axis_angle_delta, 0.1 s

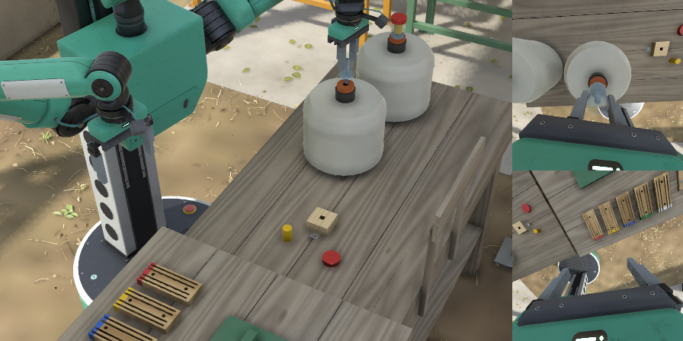R 463 -346 440, 0 0 -100, 0 -100 0, 110. L 451 375 313, 0 0 -100, 1 -100 0, 36. Camera 1513 -996 1455, -54 52 -66, 72 69 -4

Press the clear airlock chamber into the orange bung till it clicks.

right position: 0.0 0.0 0.0; rotation: 0.67 -0.01 -0.75 0.1
left position: 0.0 0.0 -0.7; rotation: 0.98 0.07 -0.20 0.1; gripper: 0.0
